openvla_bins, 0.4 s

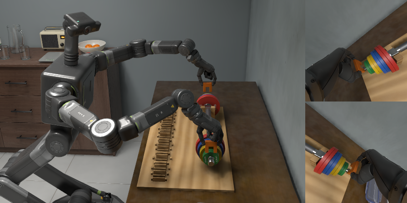R 220 159 1472, 4 90 43, 99 1 -11, 22, tips 15 25 123, 14 79 124, 7 45 63, -10 43 56, -22 42 51. L 283 -93 2010, 3 91 42, -99 -1 11, 22, tips 15 -25 123, 15 -79 124, 6 -45 63, -10 -43 56, -22 -41 51. Base. Camera 951, -3 -91 -42

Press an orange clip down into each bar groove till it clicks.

129 147 137 130 125 130 17 128 128 128 128 128 128 128 128 128 128 128 128 128 128 128 129 146 135 124 120 132 18 128 128 128 128 128 128 128 128 128 128 128 128 128 128 128 128 128 128
